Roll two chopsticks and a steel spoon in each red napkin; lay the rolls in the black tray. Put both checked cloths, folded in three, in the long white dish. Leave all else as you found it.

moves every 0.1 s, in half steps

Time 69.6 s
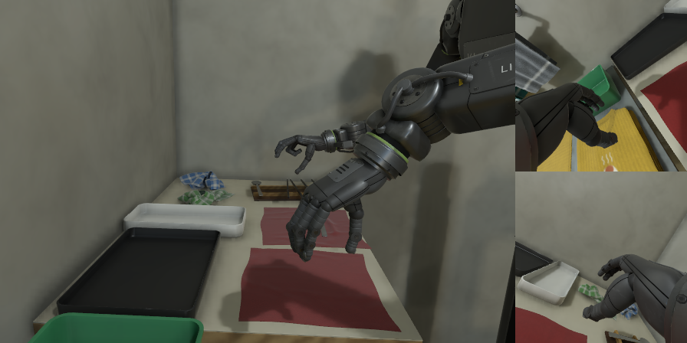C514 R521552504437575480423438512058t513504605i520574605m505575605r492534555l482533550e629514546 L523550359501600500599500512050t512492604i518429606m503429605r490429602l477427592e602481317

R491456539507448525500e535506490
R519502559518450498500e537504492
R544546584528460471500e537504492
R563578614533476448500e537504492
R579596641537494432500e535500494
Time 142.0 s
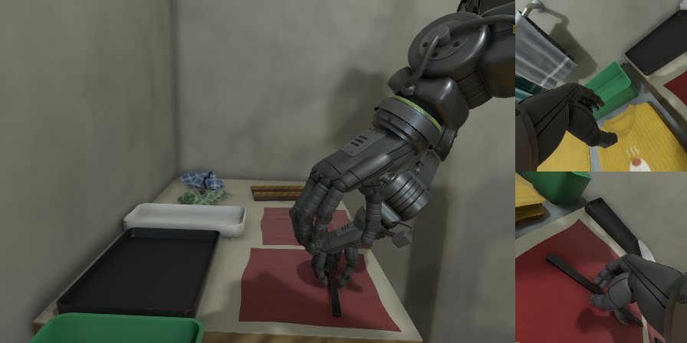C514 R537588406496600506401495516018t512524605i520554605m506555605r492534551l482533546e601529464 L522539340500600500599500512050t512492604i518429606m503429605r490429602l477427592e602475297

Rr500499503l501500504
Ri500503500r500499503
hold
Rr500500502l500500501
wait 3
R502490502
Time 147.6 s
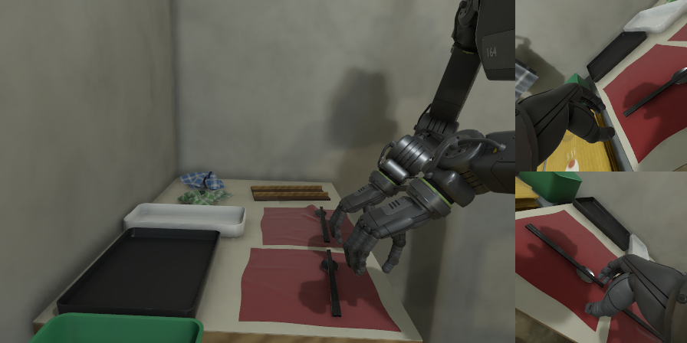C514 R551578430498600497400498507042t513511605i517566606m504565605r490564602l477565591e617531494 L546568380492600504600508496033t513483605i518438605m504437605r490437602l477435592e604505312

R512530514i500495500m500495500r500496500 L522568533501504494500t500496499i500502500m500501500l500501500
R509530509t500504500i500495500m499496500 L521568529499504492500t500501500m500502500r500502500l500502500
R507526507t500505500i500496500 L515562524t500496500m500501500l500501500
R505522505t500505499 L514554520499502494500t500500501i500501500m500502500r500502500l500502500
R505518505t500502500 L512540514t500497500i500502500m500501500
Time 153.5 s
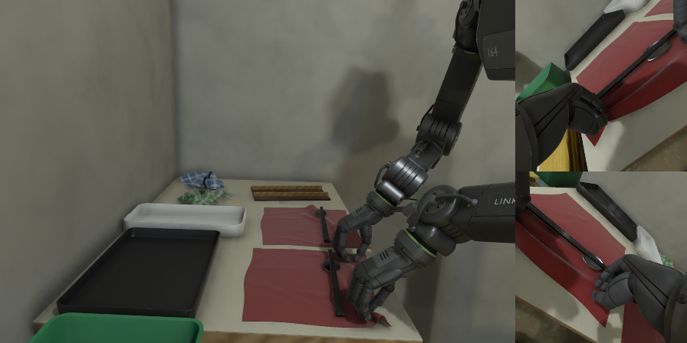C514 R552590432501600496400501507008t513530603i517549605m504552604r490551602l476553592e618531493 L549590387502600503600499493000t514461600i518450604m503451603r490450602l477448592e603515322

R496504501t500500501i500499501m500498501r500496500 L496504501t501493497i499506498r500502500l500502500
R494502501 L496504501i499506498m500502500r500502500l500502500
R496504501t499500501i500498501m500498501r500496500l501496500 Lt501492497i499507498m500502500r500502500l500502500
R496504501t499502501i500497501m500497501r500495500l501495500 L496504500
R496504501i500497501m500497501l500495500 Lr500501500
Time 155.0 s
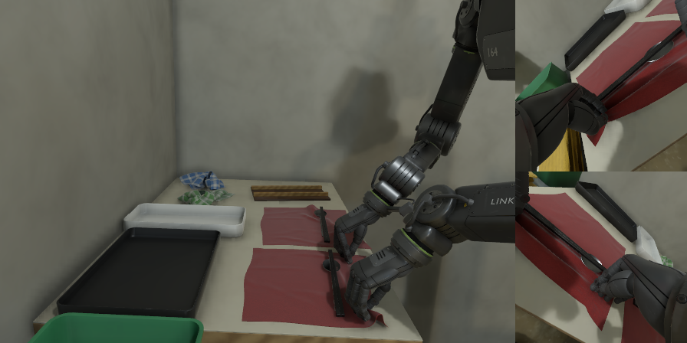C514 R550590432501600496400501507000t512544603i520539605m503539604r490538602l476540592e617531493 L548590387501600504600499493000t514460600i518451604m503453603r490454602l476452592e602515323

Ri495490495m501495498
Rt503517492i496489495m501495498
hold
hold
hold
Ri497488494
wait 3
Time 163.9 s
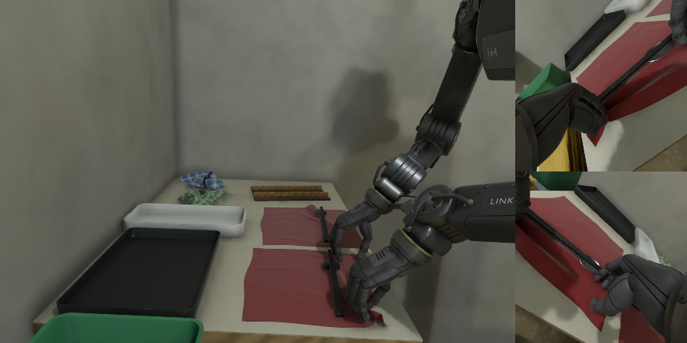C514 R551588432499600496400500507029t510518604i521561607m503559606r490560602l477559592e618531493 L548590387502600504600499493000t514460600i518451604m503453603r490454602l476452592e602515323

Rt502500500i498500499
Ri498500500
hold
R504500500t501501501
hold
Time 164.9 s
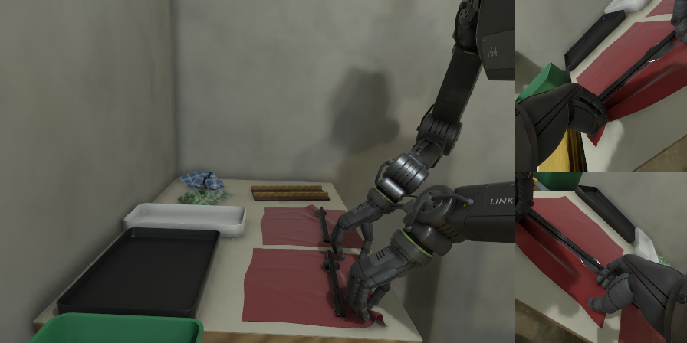C514 R552588432499600496400500507028t512519605i518559605m503560606r490560602l477561592e619531494 L548590387502600504600499493000t514460600i518451604m503453603r490454602l476452592e602515323

R504498500
R506500501
R506500501
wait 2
R502498500
hold
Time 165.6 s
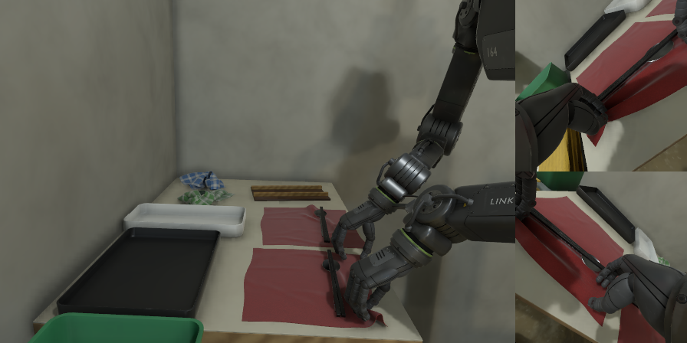C514 R552588432499600497400499506028t512519605i518559605m503560606r490560602l477561592e619531494 L548590387501600504600499493000t514460600i518451604m503453603r490454602l476452592e602515323

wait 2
R502504500
R502506500
R500508498498502502500
R500508500
R500506500
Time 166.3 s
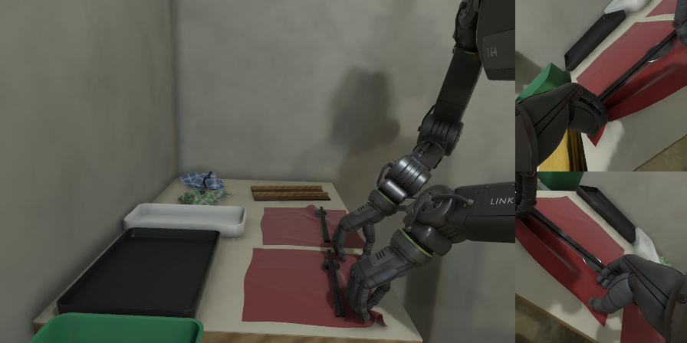C514 R552589432499600496400499507028t512519605i518559605m503560606r490560602l477561592e620531493 L548590387501600504600499493000t514460600i518451604m503453603r490454602l476452592e602515323

R502504500500500500500
hold
R502500500
Rm501500500
hold
Rm501500499
hold
R500504500
R500506500
R502508500
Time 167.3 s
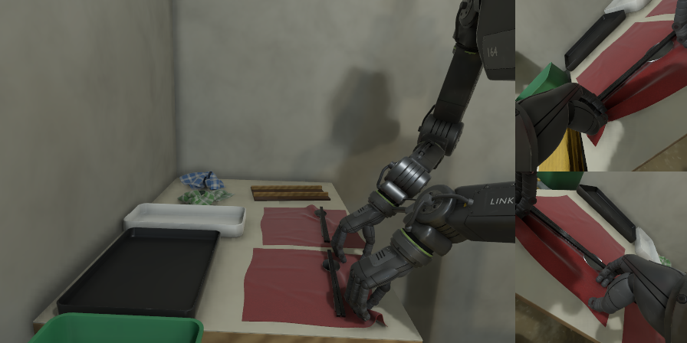C514 R552590432499600496400499507028t512519605i518559605m504559605r490560602l477561592e620531493 L548590387501600504600499493000t514460600i518451604m503453603r490454602l476452592e602515323

hold
Rt501500500m499500501
R500506502
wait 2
Rt502499500
Rm500502500
hold
Rt502500500
hold
Rm500501501
Rt501503500i500499500r500495500l500496500
Rt501509499i500496500m500499500
Rt501516496i499493498m500497499l500496500
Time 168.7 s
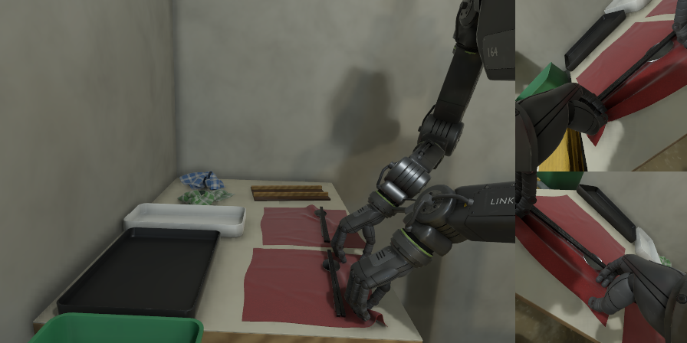C514 R552590432499600496400499507025t513521604i518558605m503559605r490557602l477558592e619531493 L548590387501600504600499493000t514460600i518451604m503453603r490454602l476452592e602515323

R498504502t502520495i499490498m500495499r500497500l500497500
R498504502t501515495i500491498m500494499r500497500l500497500
R496504501l500497500
Rt500505498i500495499m500496500r500496500l500496500
R498504500m500497500
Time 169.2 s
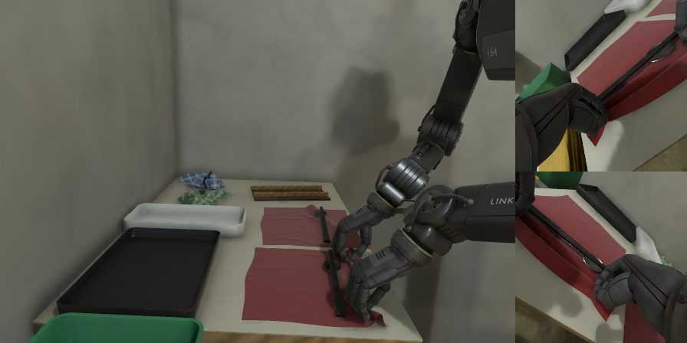C514 R552590432499600496400499507000t514538600i517549603m503551603r490551602l476553592e619531493 L548590387501600504600499493000t514460600i518451604m503453603r490454602l476452592e602515323

R498504500t500504499r500497500l500497500
Rt500502500m500499501r500498500l500498500
Rt500499501i500498500r500498500l501498500
Rt500496502i500500501r500498500l501498500
Rt500495502m500501501r500498500
Rt500495502i500502501l500498500
Rt499496502m500502502r500499500
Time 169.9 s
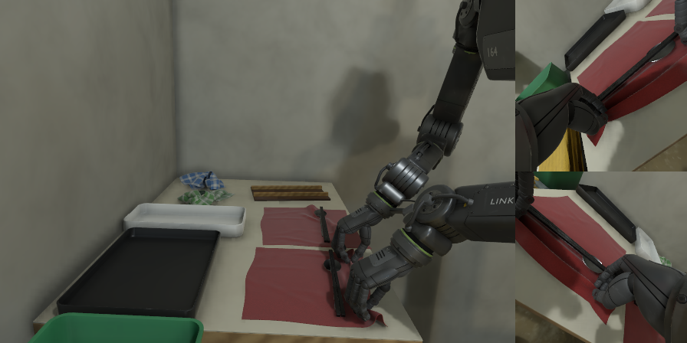C514 R551590432498600496400499507003t513533602i517547604m503549603r490547602l477548592e619531493 L548590387501600504600499493000t514460600i518451604m503453603r490454602l476452592e602515323

Rt499496501i500503501
R502506502t500498501i500502501
R500506502500500502500r500499500
Rt500502500i500500501m500501501
R498506502t501508497i500497499m500499500
R496506501t502515494i500493497m500497499l500499500
R496506501t501514494i500493497m500497499r500499500
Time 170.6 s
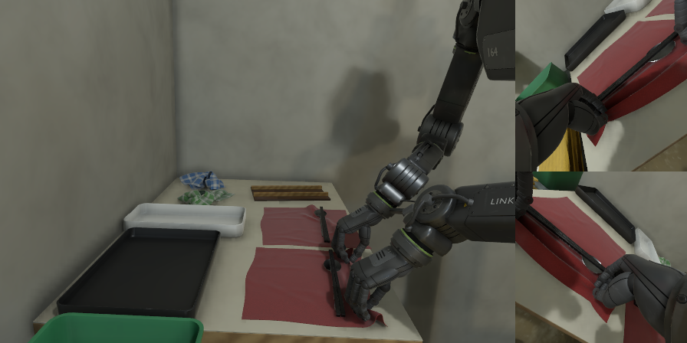C514 R551590432497600496400498507000t514535602i517546604m504547603r490546602l477548592e619531493 L548590387501600504600499493000t514460600i518451604m503453603r490454602l476452592e602515323

R496504501
R496504501
R496504501t502512495m500498500l500499500
hold
Rr500499500
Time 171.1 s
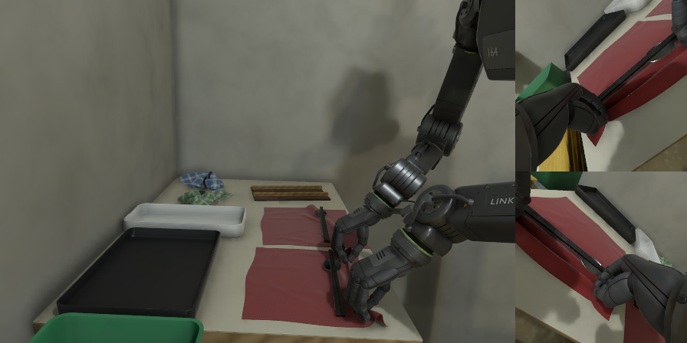C514 R550590432497600496400498507000t513537602i518546604m503545603r490545602l477546592e618531492 L548590387501600504600499493000t514460600i518451604m503453603r490454602l476452592e602515323

Rt502512495i499493498
hold
Ri500492498l500499500
Rt502513494m500498499r500499500
Ri500492497
Rt502514494l500499500
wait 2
R500504500i499492497 L500502500
R500500500r500499500 L500498500
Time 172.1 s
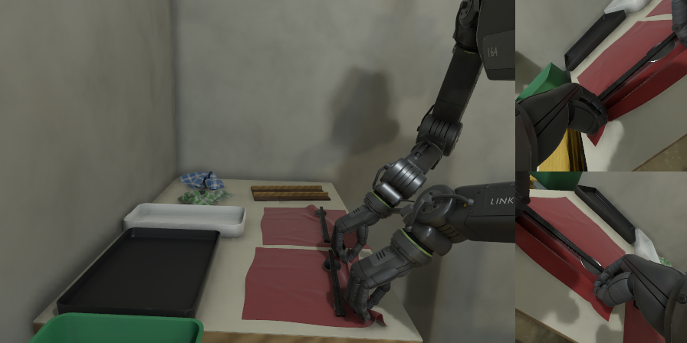C514 R550590432497600496400498507000t513537602i518546604m503545603r490543602l476545592e618531492 L548590387502600504600499493000t514460600i518451604m503453603r490454602l476452592e602515323

R500496500 L500494500
R500492500m500498500 L500490500
R500488502 L500486502
R502486502 L502484502r500501500l501501500
R502486502i499490497m501497499l500499500 L502484502
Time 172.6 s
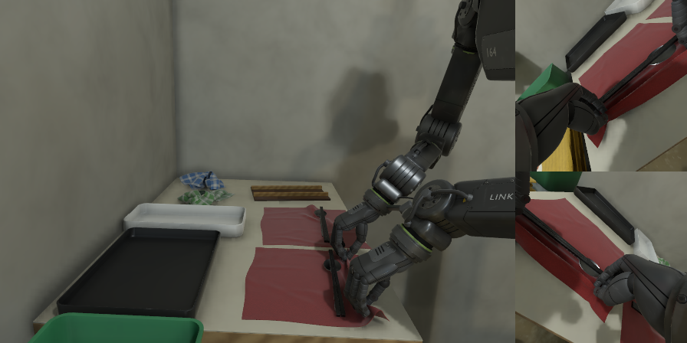C514 R549588432498600496400498507000t513537602i517546604m503545604r490542602l476545592e618531493 L547588387502600503600498493000t514460600i518450604m503453603r490454602l477452592e602515322

R502488500t502514494 L502486500
R500492500
Ri500490496m500497499r500499500
Rt503515493l501499500
hold
Ri499489496m500496498r500499500
hold
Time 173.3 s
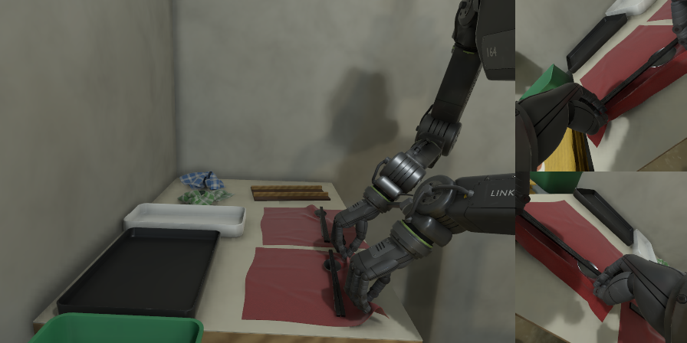C514 R549587432498600496400498507000t513537603i518546605m504544604r490541602l477543592e618531493 L547587387502600503600498493000t514460600i518450604m503453603r490455602l477453592e602514321

hold
Rt502516493l500499500
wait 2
R502496502i499489495r500499500 L500496502
R502494502500500498500 L498492502500500498500
R500490502500500496500 L496488501
R496486500501500494500m500496498 L494484501499502496500
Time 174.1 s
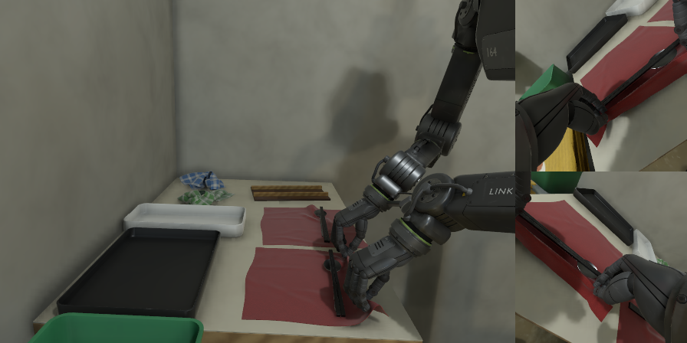C514 R549586432499600496400499507000t513538603i518546605m503544604r490540602l477542592e618531493 L547586387503600504600498493000t514460600i518450604m503453603r490455602l477453592e602514321

R494482499501500494500 L490482501499502496500
R492482501501500492500 L488482501499502494500
R488484501499500492500 L484484502
R486484502499500492500 L482486502500500496500
R484486502499500492500 L479488504500500496500
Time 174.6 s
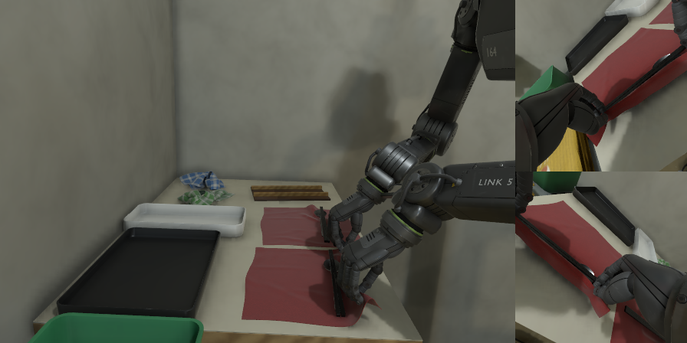C514 R547583432504600496400504507000t513538603i518546605m503544604r490540602l477542592e615531492 L544583387506600503600494492000t514460600i518450604m503453603r490455602l477453592e599512321

R483488504 L479488504500500496500
R481490504501500494500 L480490502500500496500
R479490504500500496500 L480492502499500496500
R479492504500500496500 L480494502499500496500
R481494504 L482496502
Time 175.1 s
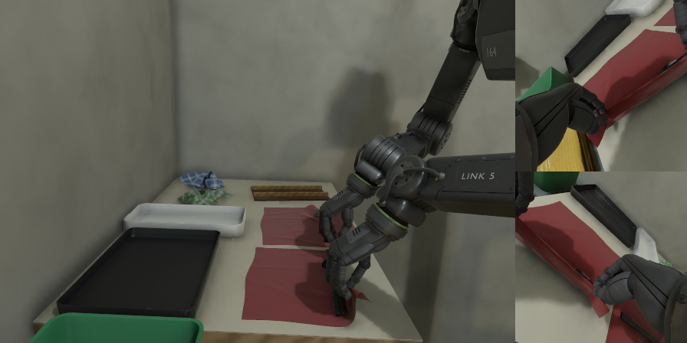C514 R543581432508600497401509507000t513538603i518546605m503544604r490540602l477542592e611530491 L539581388509600503599491492000t514460600i518450604m503453603r490455602l477453592e595512322

R485496504498500498500 L484496502500500498500
R490498503 L490498501
L494498501
hold
hold
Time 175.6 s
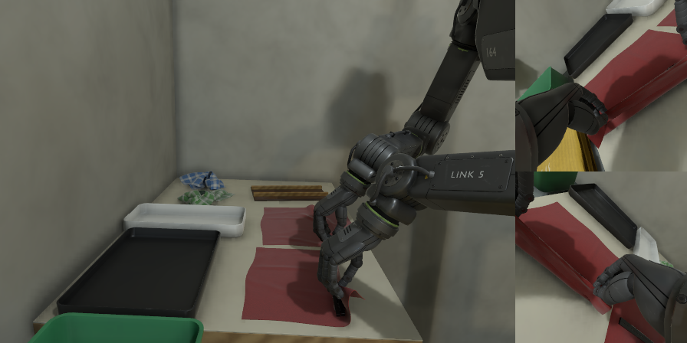C514 R540581433510599496401510507000t513538603i518546605m503544604r490540602l477542592e609530491 L536581388510599503599490492000t514460600i518450604m503453603r490455602l477453592e593512323

L502500500
hold
hold
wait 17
R498498502500500498500 L500498502
R494500501 L494498501500500498500
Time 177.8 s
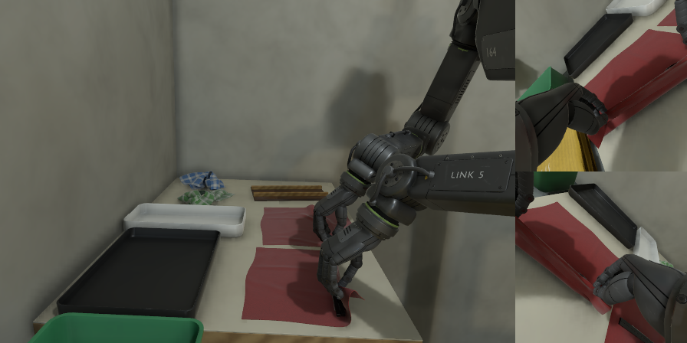C514 R540581433510599496401510507000t513538603i518546605m503544604r490540602l477542592e609530491 L536581388510599503599490492000t514460600i518450604m503453603r490455602l477453592e593512323

R488500503500500496500 L488498503499500496500
R483500504501500494500 L482500502499500494500
R479500504499498494500 L480502502499500494500
R477502503499498494500 L477502503499500494500
R477504503499500492500 L477502503499500494500
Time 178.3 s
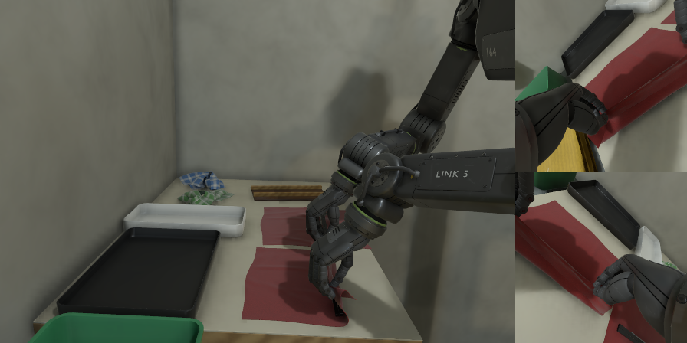C514 R536581433514599496401514506000t513538603i518546605m503544604r490540602l477542592e605529490 L533581388514599502599486492000t514460600i518450604m503453603r490455602l477453592e590512325

R477506505499500492500 L477504503499500494500e474496515
R477506503499500492500 L478506501499500492500
R477506503499500494500 L477508503501500492500
R479510504501500494500 L479510504501500492500
R481512504501500494500 L482512502501500494500
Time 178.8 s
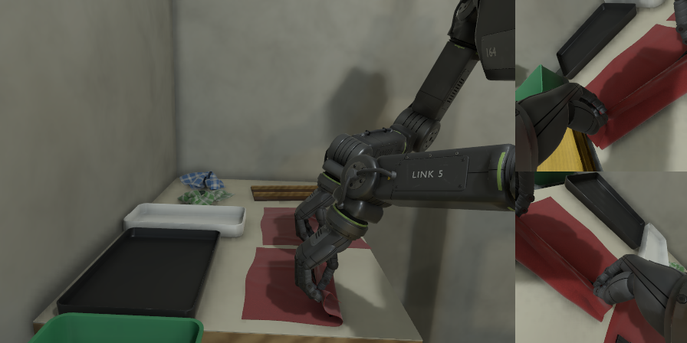C514 R532582433519598495402519506000t513538603i518546605m503544604r490540602l477542592e600528487 L528583389520598502598480492000t514460600i518450604m503453603r490455602l477453592e586511328

R484514502499500494500 L482514502499500494500
R486514500499500494500 L484514502
R488512503e479492493 L488512503499500496500
R492508503500500496500 L494508501
L496504501500500498500
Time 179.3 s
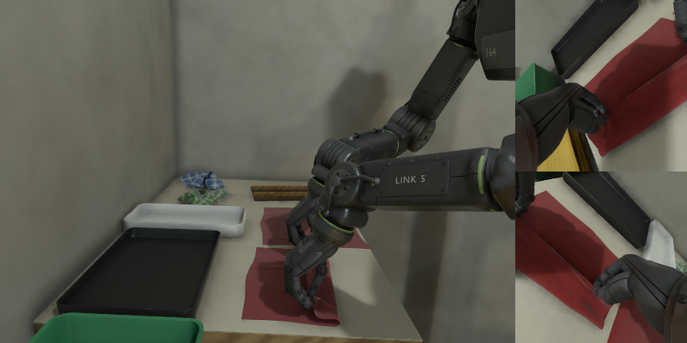C514 R528586433524597495403524506000t513538603i518546605m503544604r490540602l477542592e597526485 L524586389524597501597476492000t514460600i518450604m503453603r490455602l477453592e583512332

hold
R502500500
L502498500
hold
hold
hold
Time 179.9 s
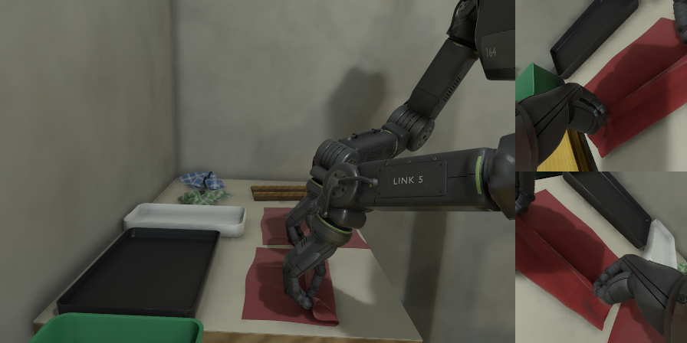C514 R528586433524597495403524506000t513538603i518546605m503544604r490540602l477542592e596526485 L524586389524597502597476492000t514460600i518450604m503453603r490455602l477453592e583512332

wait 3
R500500502500500502500 L502500500
R500502502 L500502502500500502500
R500506502500500504500 L500504502500500504500
R500506502500500504500 L498506502499500506500
R498506502499500506500
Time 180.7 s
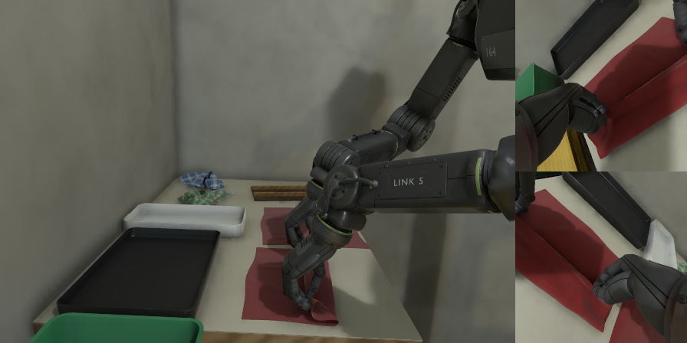C514 R528587434523597495403523506000t513538603i518546605m503544604r490540602l477542592e596526485 L524587389523597502597477492000t514460600i518450604m503453603r490455602l477453592e583512333

R498504502 L500504500500498504500
hold
hold
hold
hold
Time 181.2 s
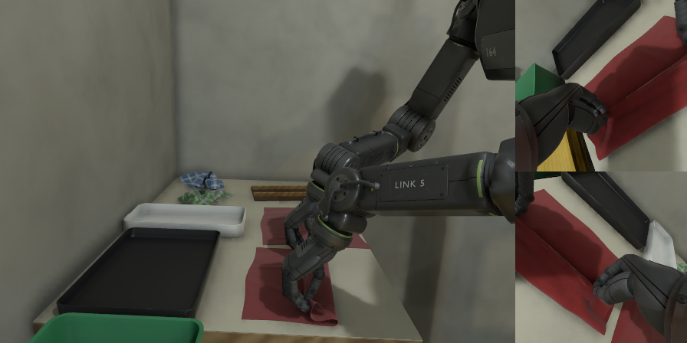C514 R527588434521598495402521506000t513538603i518546605m503544604r490540602l477542592e597526485 L523588389521598502598479493000t514460600i518450604m503453603r490455602l477453592e583513333

hold
hold
R502500502500500502500t502514494i499490496m501497499r500501500 L500500502500500502500t501493497i499508498m500501500r500499500l500499500
Rt501506498i499495498m501500500r500504500l499504500 Lt500501501i500503500m500498501r500496500l499496500
R500500502501500504500t500494501i500502500m500505501r500509500l499509500 L498500502501500504500t499513504i500496501m500493502r500492500l499491500
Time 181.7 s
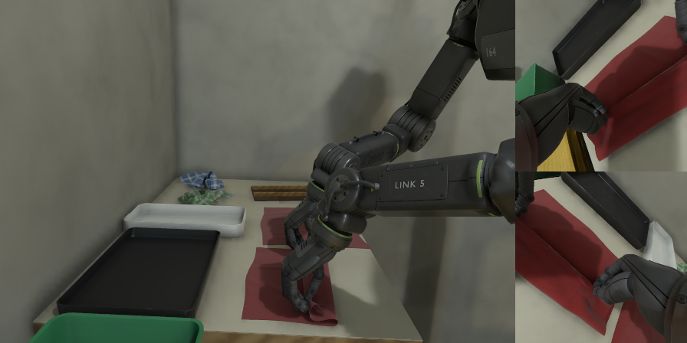C514 R527588434520598495402521506000t513538603i518546605m504544604r490540602l477542592e597527485 L523588389521598502598479493000t514460601i518450605m503453603r490454602l477453592e583513333

R498500502501500506500t500493502i500502500r500507500l500507500 L498498502501500506500t499513504i500497501m500494502l500493500
R498500500501500506500t500487502i500507500m499509501r500509500l501507500 L498498500501500506500t499518502i500491500m500491501r500492500l501492500
R498498500499500506500t500493501i500503500m500503500r500503500 L498498500501502506500t500506501i500498500m500498500r500498500l501499500
R498498500499500506500t500492500i500507500m500507500r500507500l500506500 L498498500499502506500t500507500i500494500m500494500r500494500l500494500
R498500502501500506500t500499500i500501500m500502500r500502500l500503500 L498500502499500506500t500505500i500495500m500495500r500494500l500494500
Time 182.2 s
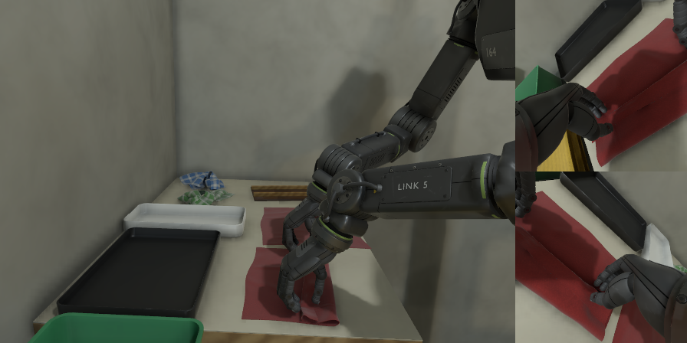C514 R526588434517598495402517506012t513527605i518551605m503551605r490551602l477552592e597527485 L522588389517599502598483493019t513477604i518445605m503445605r490445602l477443592e584513333

R498500502501500506500t500494500i500506500m500506500r500507500l500506500 L498500502501500506500
R498500502501500506500t500498500i500502500m500501500r500502500l500503500 L498500502501500506500
R498500502499500506500t500493500i500507500m500506500r500507500l500508500 L498498502501500506500t500502500
R500500502499500506500 L498498502501500506500
R500500500499500506500 L498498502499500506500
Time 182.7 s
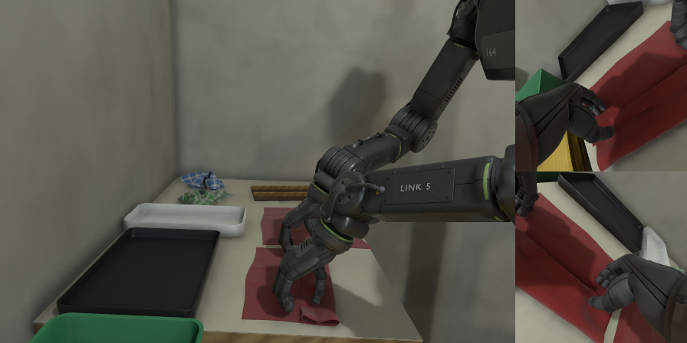C514 R525588434512599496401512506027t513520605i518559605m503559605r490559602l477561592e598527485 L521588389512599503599488492030t512482604i518439605m503440605r490439602l477437592e585514333

R500498500 L500500502500500504500
hold
hold
hold
R500494502502500502500t500498500i500502500m500502500r500502500l500502500 L500494500500500502500t500502500i500498500m500498500r500498500l500498500
R496488501501500504500 L496488500501500504500
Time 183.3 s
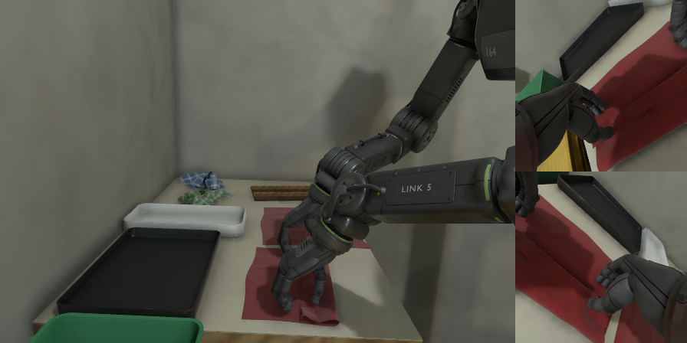C514 R524588434510599496401510506031t512518605i518561605m503561605r490561602l477563592e598527485 L520588389510599503599490492031t512482604i518439605m503439605r490439602l477437592e585514333

R490482501501500506500 L490482501501500506500
R484480502501500510500 L484478500501498510500
R476482501501502512500 L476480501501498512500
R471486503500502514500 L470486500501498512500
R470492500501500512500 L466492502501500510500
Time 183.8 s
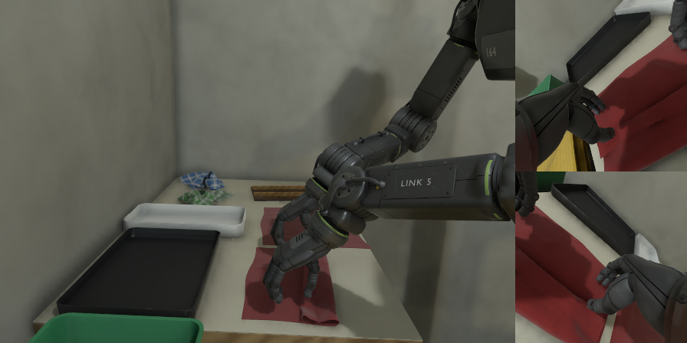C514 R520584434503600497400503507034t512516605i518562605m503562605r490563602l477565592e597527485 L516584389504600504600496493034t512484604i518437605m503438605r490437602l477435592e585514333

R468496502501500512500 L466496502499500508500
R464498500 L465498504499500506500
R464500502 L465500504
R464504502 L466504502
R468508502 L468508502e475494521
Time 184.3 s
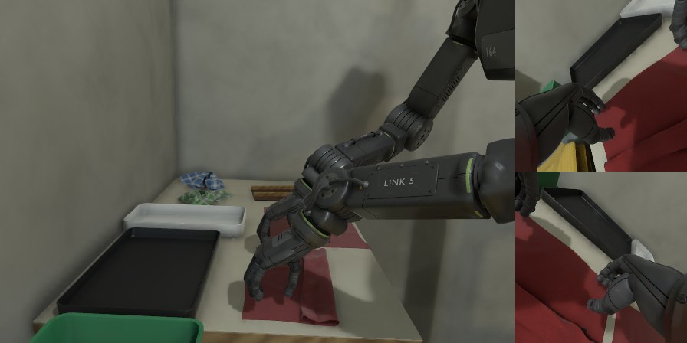C514 R512585434498600497400498507034t512516605i518562605m503562605r490563602l477565592e593525482 L508584390500600503600500493034t512484604i518437605m503438605r490437602l477435592e582514336

R474508501 L473508503
R482508500 L482506502
R490504501
L498500500
hold
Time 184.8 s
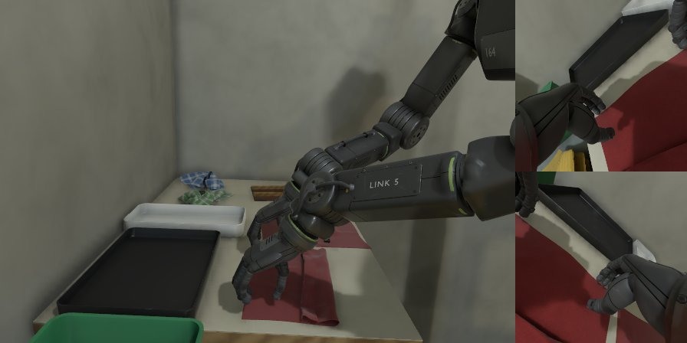C514 R508586434498600497400498507034t512516605i518562605m503562605r490563602l477565592e590524480 L504586390500600503600500493034t512484604i518437605m503438605r490437602l477435592e579513339

hold
R502502500 L502502502
R502506500 L502508502
R502510500 L502512502
R502510500 L504512500
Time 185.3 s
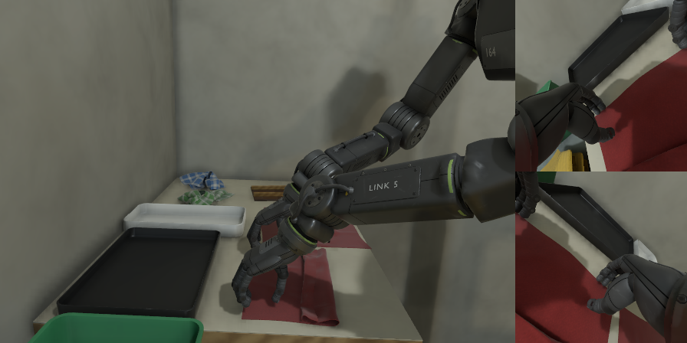C514 R508588434498600497400498507034t512516605i518562605m503562605r490563602l477565592e590524479 L504588390500600503600500493034t512484604i518437605m503438605r490437602l477435592e579513340

R502510502 L504512500500500498500
R502510502 L504510500
hold
L502502502
hold
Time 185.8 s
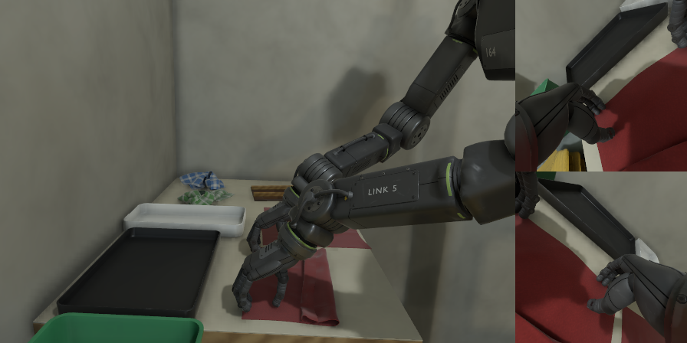C514 R508589434498600497400498507034t512516605i518562605m503562605r490563602l477565592e590524478 L504589390501600503600499493034t512484604i518437605m503438605r490437602l477435592e579514341

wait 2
R502502500 L502500500
R502504500 L502504500
R502506500 L502506500
R502508500 L502508500
L502510500
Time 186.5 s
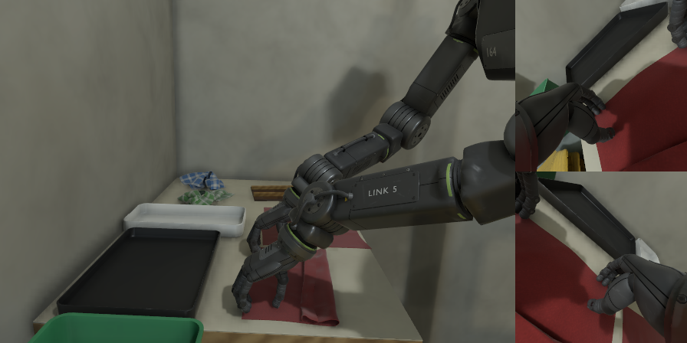C514 R508590434498600497400498507034t512516605i518562605m503562605r490563602l477565592e590524478 L504590390501600504600500493034t512484604i518438605m503438605r490437602l477435592e579514341

L502508500m500499501
Rt501499500
Lm501499501
hold
R502506502500500500500m500501500 Lm501498501
hold
Rt502499500
Lm500498502
R502506500 Lt501500501m500497502
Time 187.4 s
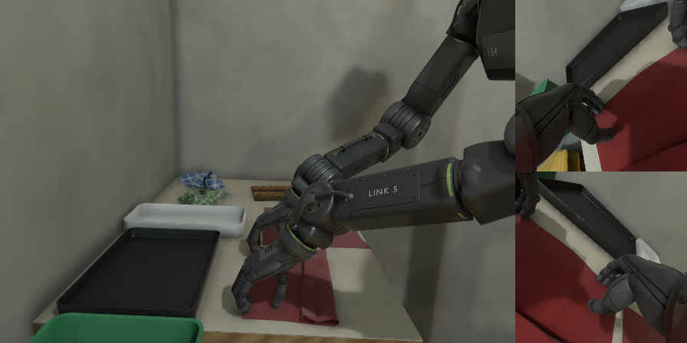C514 R508590434498600497400498507034t512516604i518562605m503562605r490563602l477565592e589524478 L504590390500600504600500493034t512484605i518438605m504438605r490437602l477435592e579514342

hold
Rm501501501 Li499499501m499497502
Lt501500500i500499501
Rt501501501i500498500m500498501r500498500l500499500 L504508500t501498500i500502500m499500501r500502500l500502500
Rt501506499i500496499m500499500r500495500l500494500 Lt501493499i500503499m500501500r500507500l500507500
R504508500t501515497i500492498m500497499r500494500 Lt501488498i500505499m500503500
Rt502522494i499489497m500495498r500495500l500495500 L506506499t501482495i500508498m500505499
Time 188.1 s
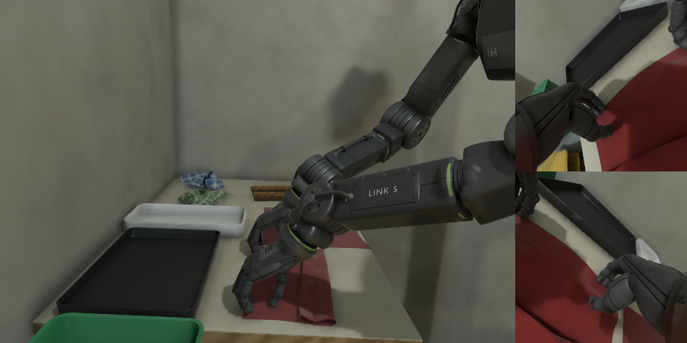C514 R508590434498600497400498507026t513521603i518558604m504561604r490559602l477560592e590524478 L504590390500600504600500493027t513479604i517440605m503440605r490442602l477441592e579514342

R506506501m500495499 L506506499t501480494i500510498m500506499r500502500l500502500
Rt501511497i500494499m500495500r500497500l500497500 L508506499t501485495i500509498m500505499r500502500l500502500
R508504499i500496500m500496501r500497500l500496500 Lm500503500r500503500l500503500
R508506499t500503500i500496500m500497501r500496500l500496500 L508504501t500496499i500504499m500503500r500504500l500504500
Rt500503500i500495500m500497501r500496500l500496499 L508506501t500497500i500504500m500503501r500504500l500504500
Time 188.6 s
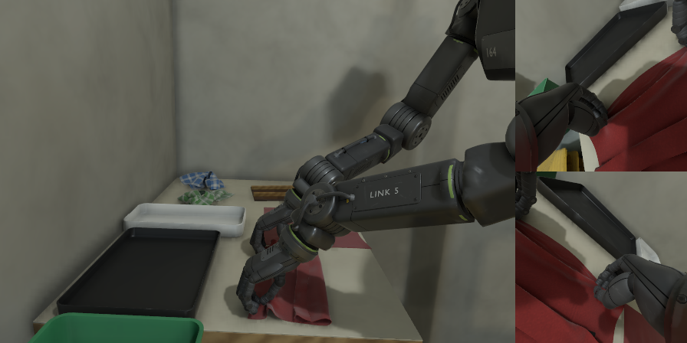C514 R508590434498600497400498507000t515538600i517549603m504553603r490553602l477555592e590524478 L505590390501600503600500493000t514460599i518451603m503448603r490447602l477446592e579515341

R506506501t500505499i500495499m500497501r500496500l500496499 Lt500497499
R506508501t500506498i500494499m500497500r500497500 L506506499t501496499i500505499m500502500r500503500l500503500
R508508501t500507497i500493498m500497500r500497500l500497500 L506508499t501495498i500505499m500503500r500503500l500503500
Rt500507497m500497500r500497500l500497500 L508508499t501494498
R508510501 Li499505499r500502500l500502500
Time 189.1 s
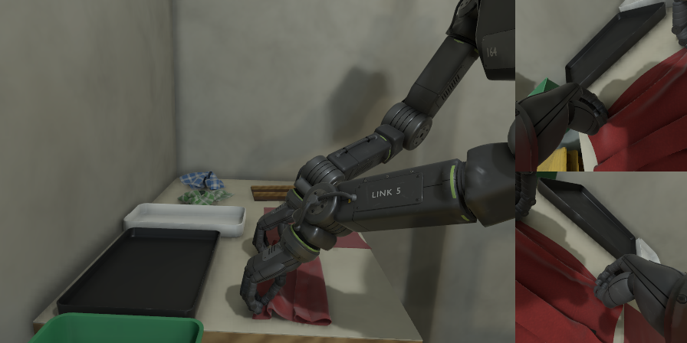C514 R509590434497600497400498507000t514538600i518548604m504549603r490548602l476550591e591524478 L505590390500600504600500493000t514459599i518452603m503452603r490451602l477450592e580515341

R508508501t500508497i500492498 L508508499t501494498i499506498m500502500r500502500l500502500
Rm500498500r500499500l500499500 Lt501494498i499507498
R508510501r500499500l500499500 L508510497
R508510501t501509496i499491497m500498499r500498500l500498500 Lt501493497m500501500r500501500l500501500
R508508501m500498499 L508508497i500508498m500502500r500502500l500501500
